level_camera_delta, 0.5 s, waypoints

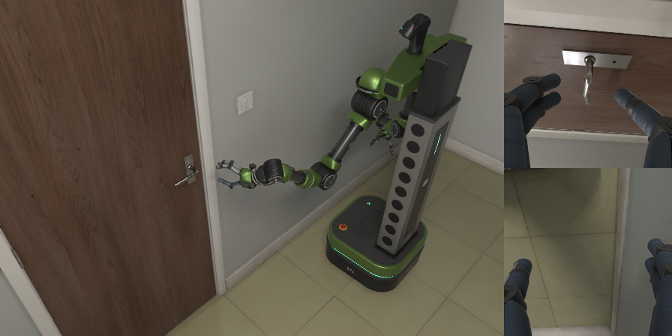R 802 1787 2257, 0 100 0, -72 0 70, 126, tips 0 -75 146, 12 74 147, -12 74 147. L -147 1224 1392, -96 -1 29, -1 100 -1, 61, tips 0 40 146, 12 -39 146, -12 -39 146. Camera 2247, -1 65 76, 100 2 0

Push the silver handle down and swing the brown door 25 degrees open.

R500536500500500500500 L500500500500500500501t500500499i500500500m500500500
